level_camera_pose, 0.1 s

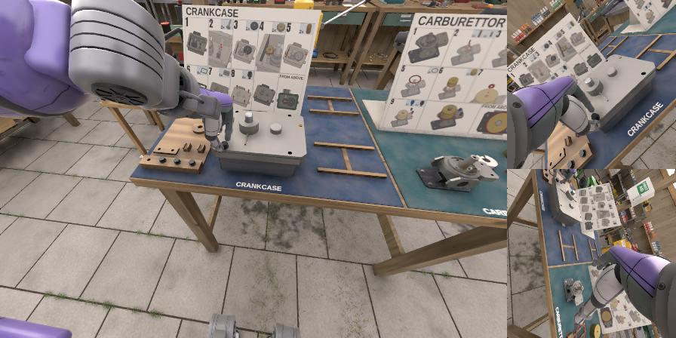R 413 110 109, 36 91 23, -54 0 84, 96, tips 15 -12 123, 21 106 124, 4 106 125, -13 107 122. L -64 246 279, 2 100 4, -35 5 -93, 9, tips 15 -30 124, 15 -65 125, 6 -43 74, -10 -40 66. Base. Camera 352, 0 77 63, 100 0 0
R603527277536591523446500584096t500500500i500500500m500500500r500500500 L484562320502600504465505407009t500500500i500500500m500500500r500500500 B500500500

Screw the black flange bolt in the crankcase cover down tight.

L484561320499600505511505401009r500500499
